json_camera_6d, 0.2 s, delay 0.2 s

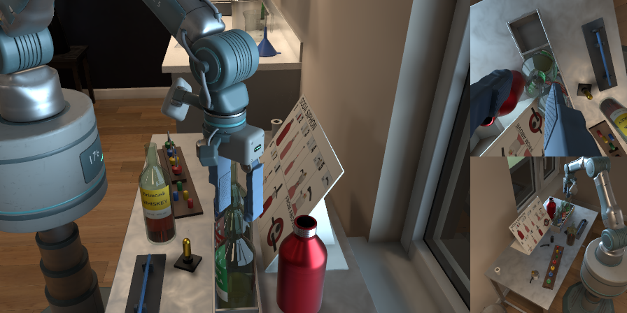R -16 79 722, 0 87 49, -82 -29 50, 45. Base. Camera 707, -1 -87 -50
{"arm": {"position": [-0.016, 0.079, 0.722], "rotation": [-0.576, 0.402, -0.712, -0.817, -0.286, 0.500], "gripper": 0.045}, "base": [0.000, 0.000, 0.000]}

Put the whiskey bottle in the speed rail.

{"arm": {"position": [-0.021, 0.033, 0.707], "rotation": [-0.883, 0.230, -0.410, -0.470, -0.437, 0.767], "gripper": 0.057}, "base": [0.000, 0.000, 0.000]}
